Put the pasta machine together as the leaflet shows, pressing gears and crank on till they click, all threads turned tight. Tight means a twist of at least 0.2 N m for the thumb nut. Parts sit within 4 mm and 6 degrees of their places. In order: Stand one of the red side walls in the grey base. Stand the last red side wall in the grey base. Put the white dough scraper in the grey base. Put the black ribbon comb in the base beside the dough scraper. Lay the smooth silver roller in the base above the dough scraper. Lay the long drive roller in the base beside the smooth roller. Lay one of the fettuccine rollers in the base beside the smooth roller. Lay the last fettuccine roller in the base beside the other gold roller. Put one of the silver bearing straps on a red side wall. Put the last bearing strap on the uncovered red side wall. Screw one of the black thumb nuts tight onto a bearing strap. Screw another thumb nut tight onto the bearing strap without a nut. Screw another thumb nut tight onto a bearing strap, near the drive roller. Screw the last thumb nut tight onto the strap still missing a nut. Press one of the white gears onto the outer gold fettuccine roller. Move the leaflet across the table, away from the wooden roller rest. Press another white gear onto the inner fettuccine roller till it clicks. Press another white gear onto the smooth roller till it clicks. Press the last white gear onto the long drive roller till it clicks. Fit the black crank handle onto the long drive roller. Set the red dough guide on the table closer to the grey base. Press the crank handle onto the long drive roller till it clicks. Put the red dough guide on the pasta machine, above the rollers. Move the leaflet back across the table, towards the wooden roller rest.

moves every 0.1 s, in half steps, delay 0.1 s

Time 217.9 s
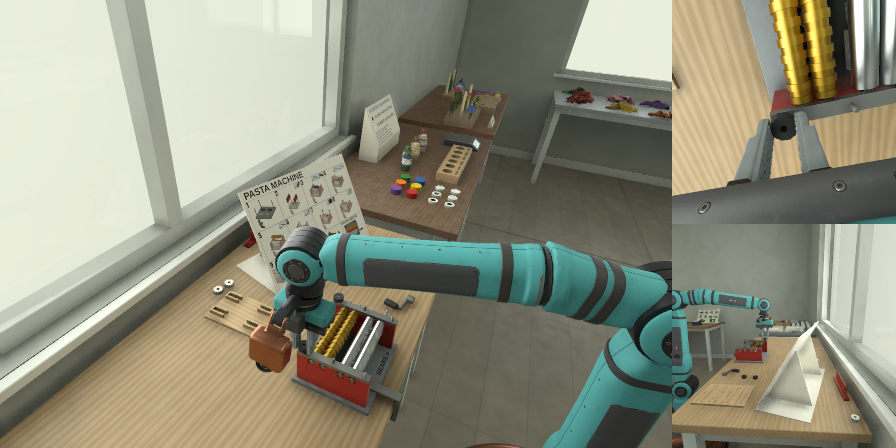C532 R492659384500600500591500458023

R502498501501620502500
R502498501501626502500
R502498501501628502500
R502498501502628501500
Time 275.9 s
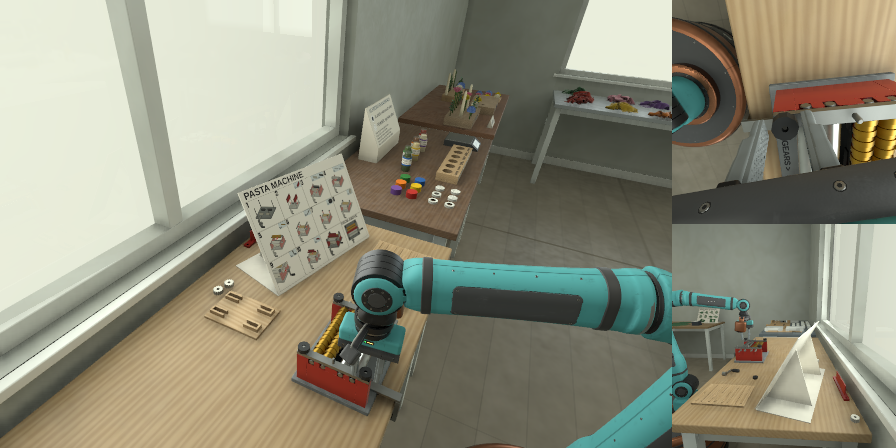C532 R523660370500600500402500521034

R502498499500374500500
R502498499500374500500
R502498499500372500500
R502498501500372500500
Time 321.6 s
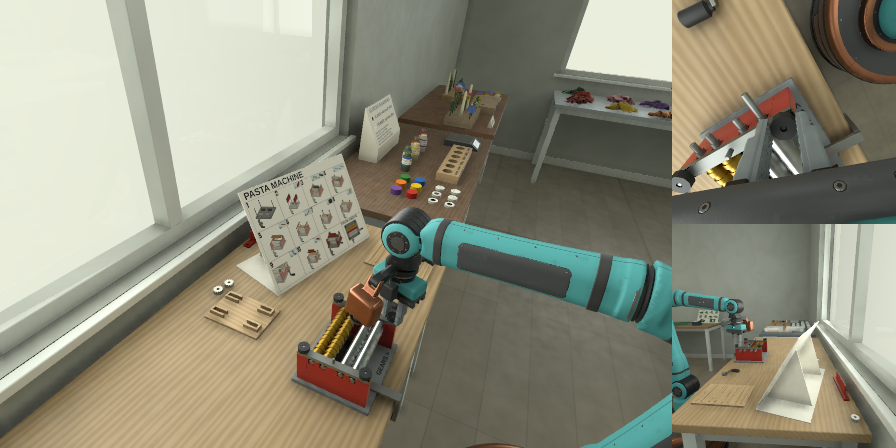C532 R541660408500600500565500424024

R502498499500626500500
R502498499500626500500
R502498499500626500500
R502498499500626500500
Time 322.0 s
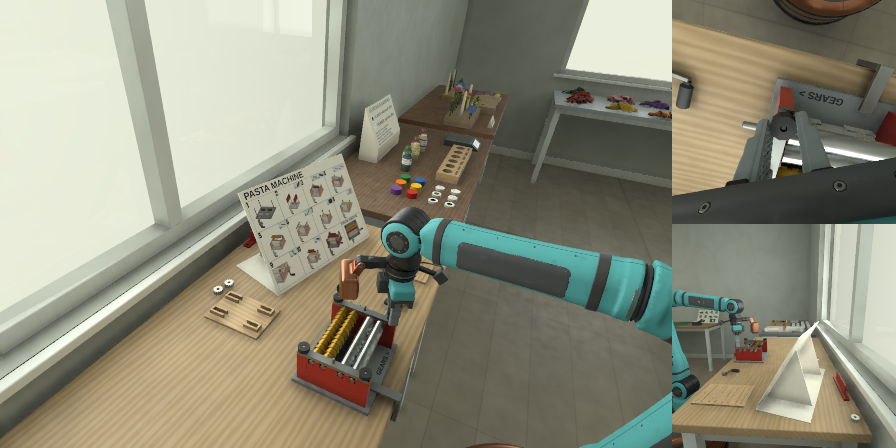C532 R541660409500600500493500400024

R503498497502626501500
R503498497502626501500
R501498496502626501500
R501498496500624500500
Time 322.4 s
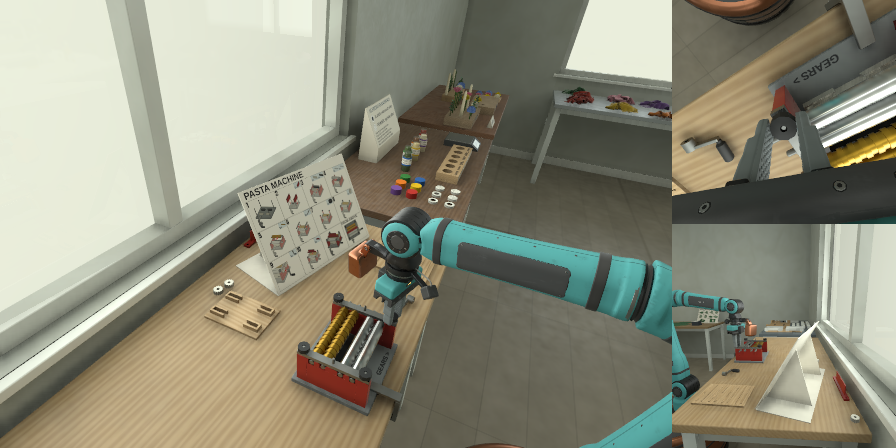C532 R541660409500600500425500434024

R501498496500624500500
R501498496500626500500
R501498496500626500500
R501498496500626500500
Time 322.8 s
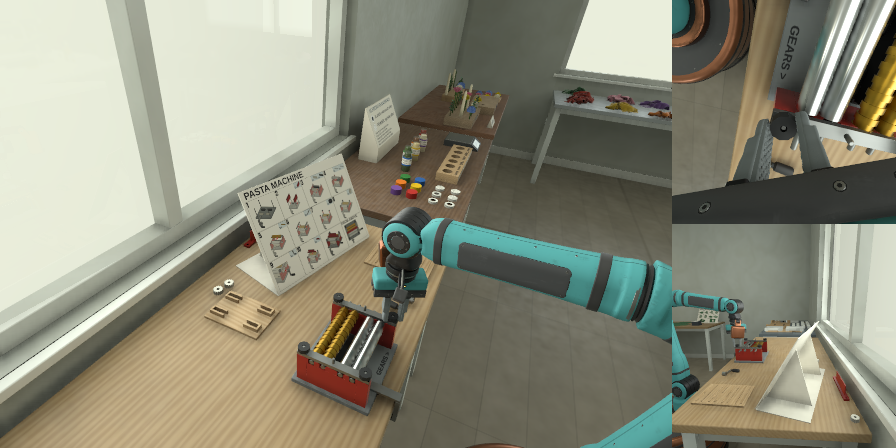C532 R541660409500600500400500504024

R499498496500626500500
R499498496500626500500
R499498496500626500500
R499498496499624502500
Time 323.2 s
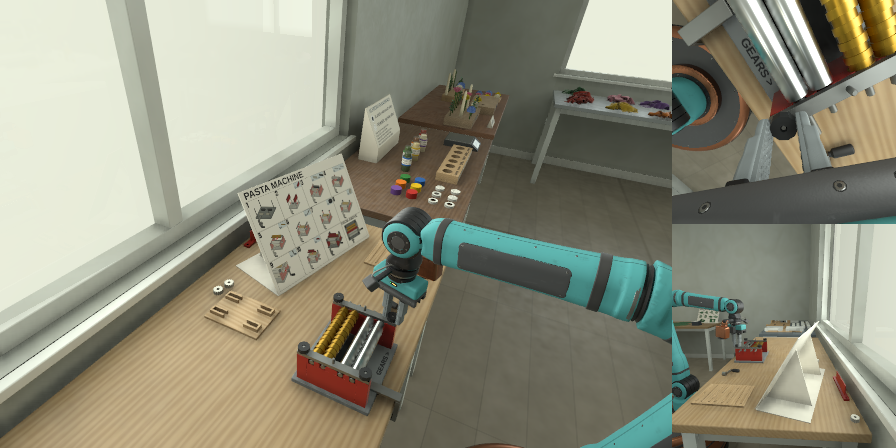C532 R541660409500600500432500573024

R499498498499624502500
R499498498499626502500
R499498498500620500500
R499498498500584500500
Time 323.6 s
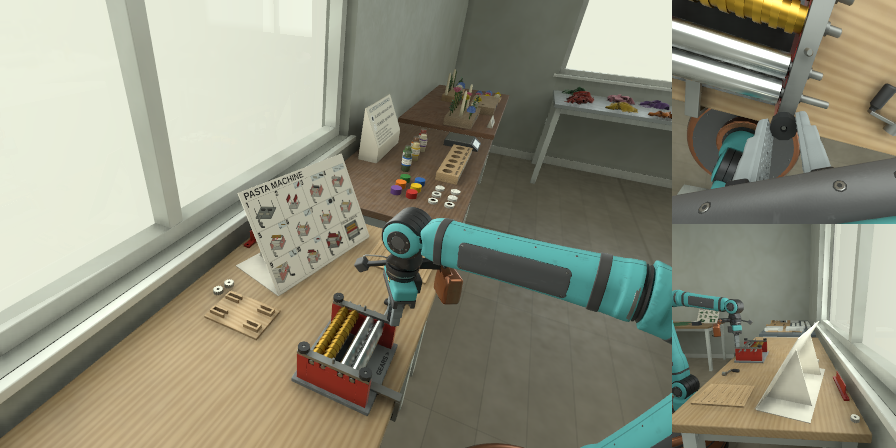C532 R541660408500600500502500600024

hold
hold
hold
R499498498501500502500
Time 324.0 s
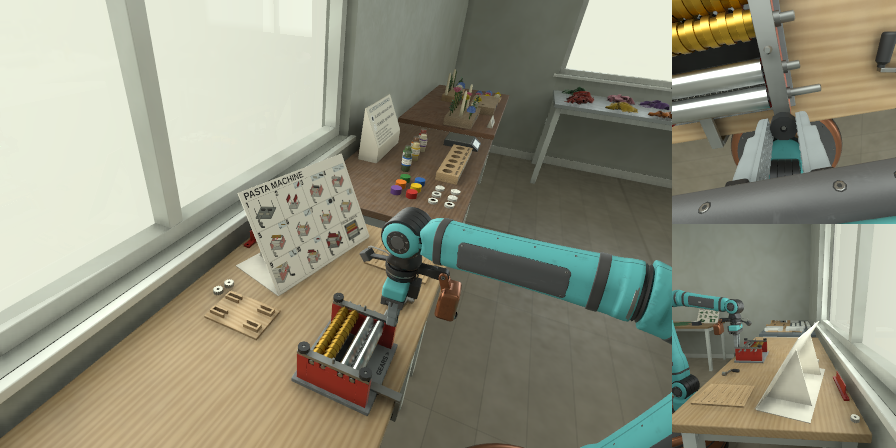C532 R541660408501600500538500593024

hold
hold
R502498499500500500500
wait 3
R501498498500482500510
R499498498499460502500
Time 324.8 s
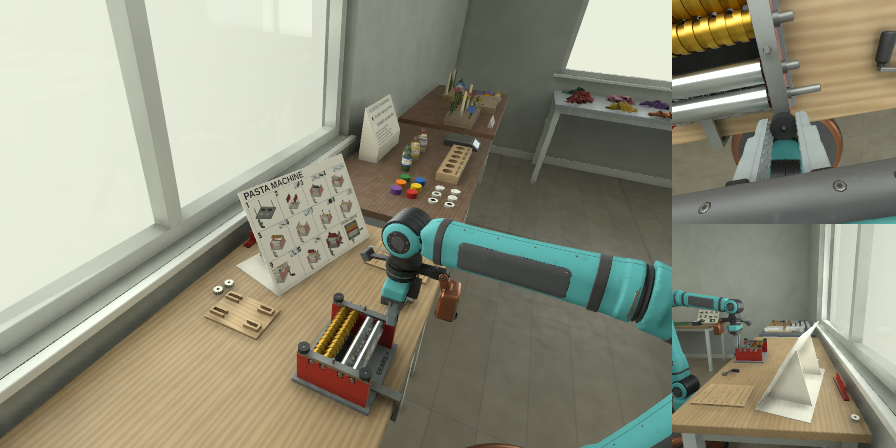C532 R541660408500600500538500592024

R498498499499424502500
R500498500500398500500
R500498500502378501500
R501498498502372501500
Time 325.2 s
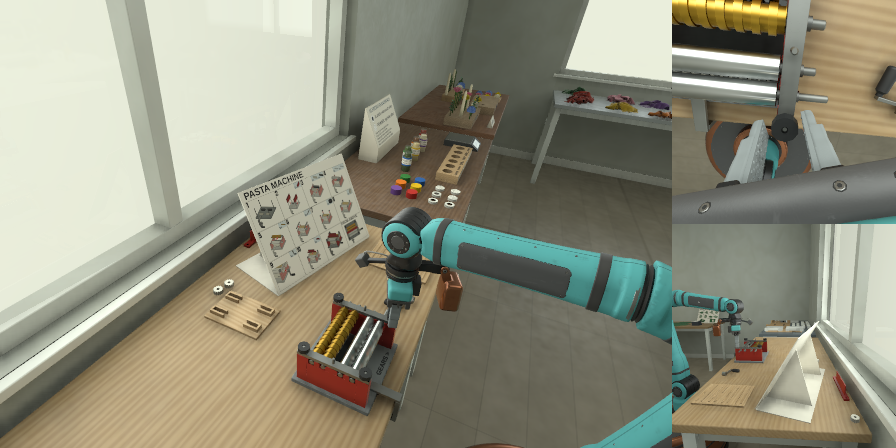C532 R541660408500600500501500600034

R502498499500370500500
R502498499500370500500
R502498499500372500500
R502498499500372500500
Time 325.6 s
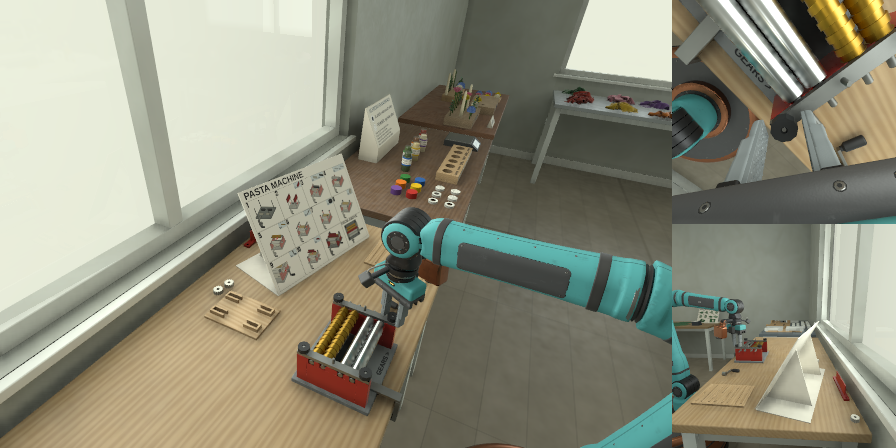C532 R541660408500600500430500571034

R502498499500372500500
R501498498500370500500
R501498498499370502500
R502496499499370502500
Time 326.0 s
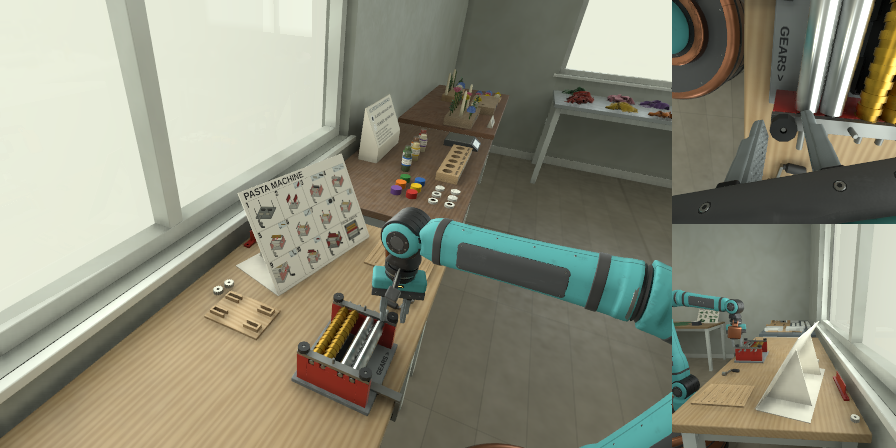C532 R541660408501600500400501500034

R502498499499372502500
R502498499502372501500
R502498501502372501500
R502498501500370500500
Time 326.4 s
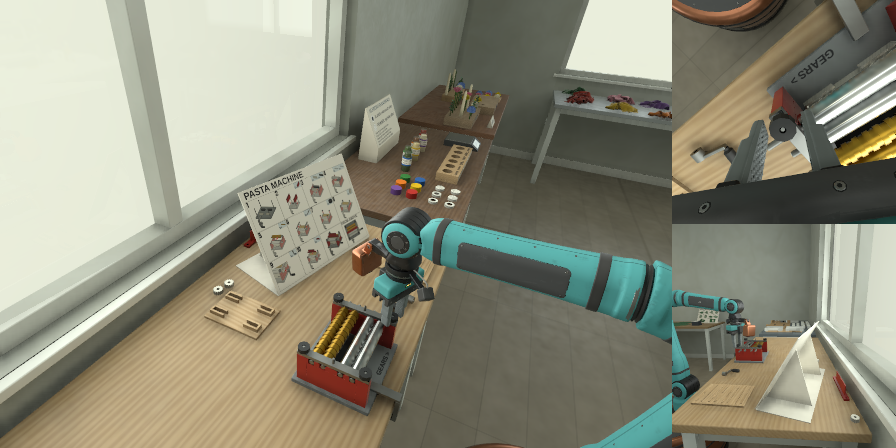C532 R541660408500600500430500428034

R502498501498370499500
R501498498498370499500
R501498498500372500500
R502498499499372502500
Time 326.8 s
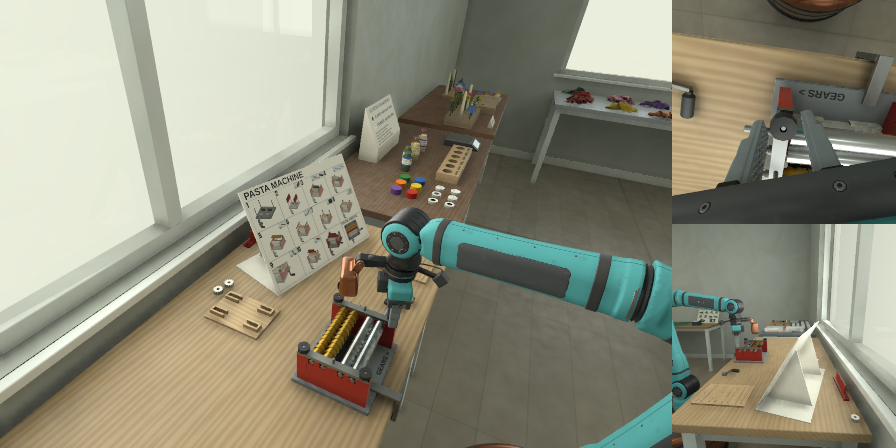C532 R541660408500600500503500400034

R502498499500372500500
R502498501500370500500
R500498500500370500500
R502498501498370499500
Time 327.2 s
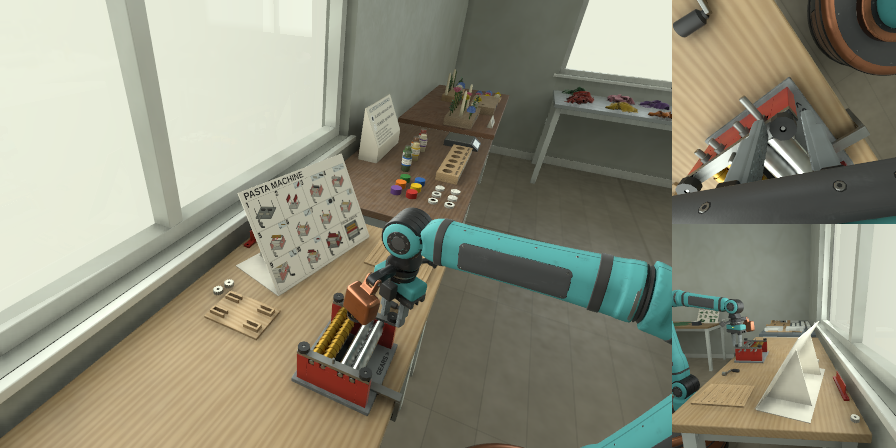C532 R541660408500600500573500432034

R502498499498372499500
R502498499500378500500
R501498498500414500500
R501498498500456500466
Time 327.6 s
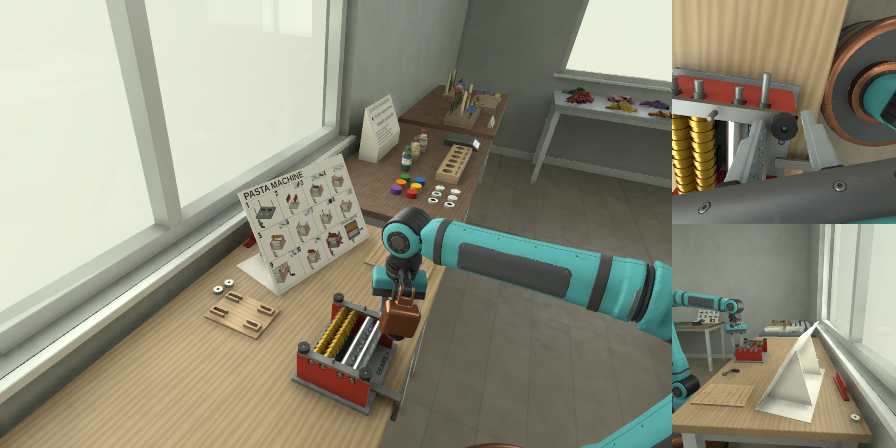C532 R541660408500600500600500504034

R501498498501486498500
R502498499500504500500
R501498498500544500500
R501498498500588500500
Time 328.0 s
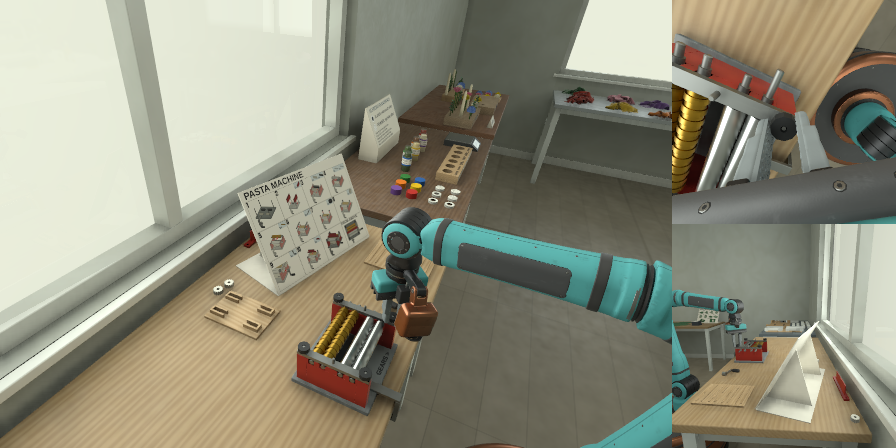C532 R541660408500600500597500523023

R501498498500620500500
R501498498500630500500
R501498498500632500500
R501498498502632501500
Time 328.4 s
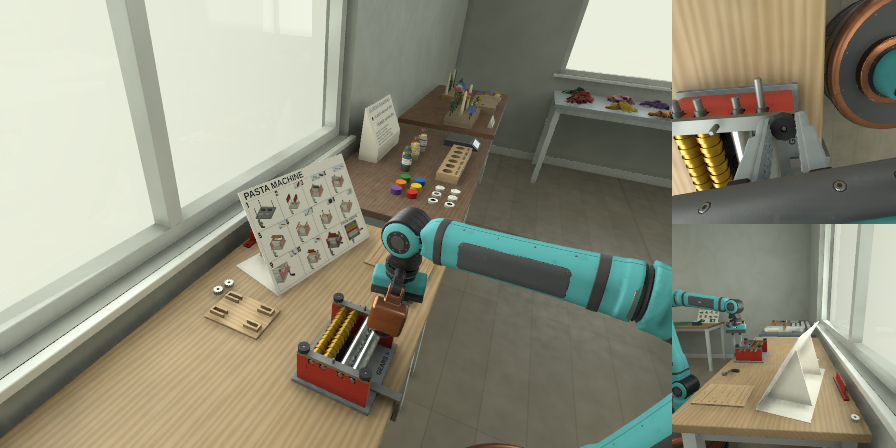C532 R541660408500600500593500463023

R501498498502632501500
R501498498500632500500
R501498498500632500500
R501498498500632500500
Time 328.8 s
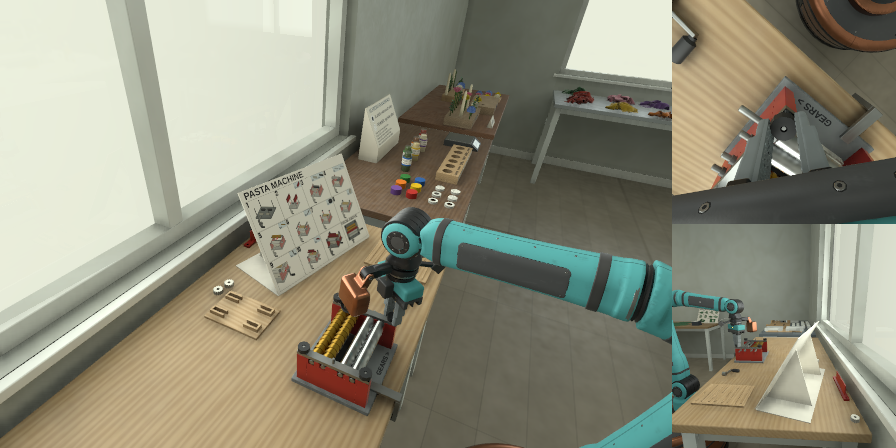C532 R541660408500600500537500407023

R501498498502632501500
R501498498502632501500
R501498498500632500500
R501498498502632501500
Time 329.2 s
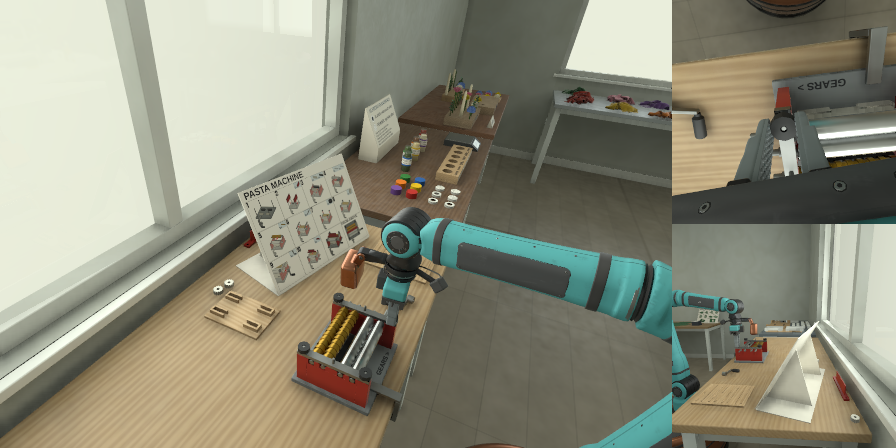C532 R541660409500600500458500409023

R501498498502632501500
R501498496502632501500
R501498496502632501500
R501498496500630500500
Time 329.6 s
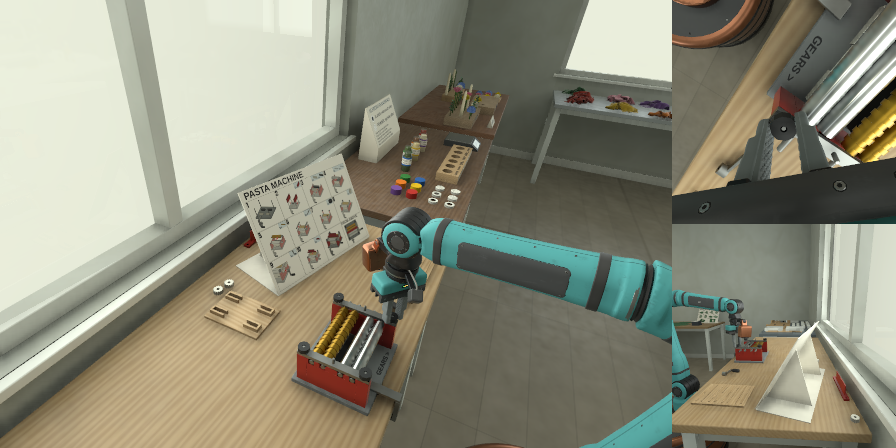C532 R541660409500600500405500469023

R501498496500620500500
R501498496500608500500
R501498496500598500500
R501498498500592500500
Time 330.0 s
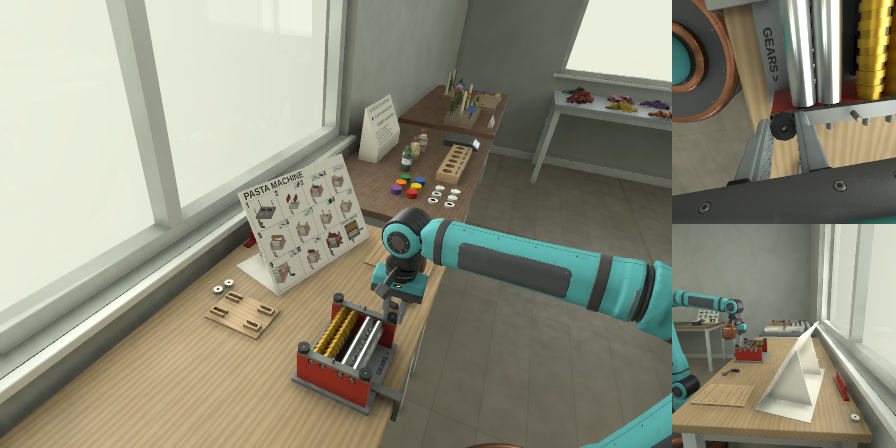C532 R541660409500600500409500542023

R499498498500586500500
R499498498500574500500
R499498498500550500500
hold
